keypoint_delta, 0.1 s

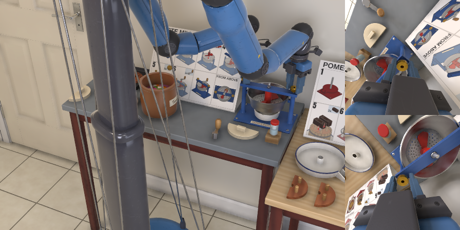R 436 919 1522, 0 100 0, -58 0 81, 37. L 261 920 1606, 0 100 0, -7 0 100, 33. Base. Camera 1087, -2 56 83, 100 3 0

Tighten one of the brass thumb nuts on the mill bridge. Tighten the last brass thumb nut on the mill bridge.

R500500500478500530521500470 L500500500502500468498500533 B500500500
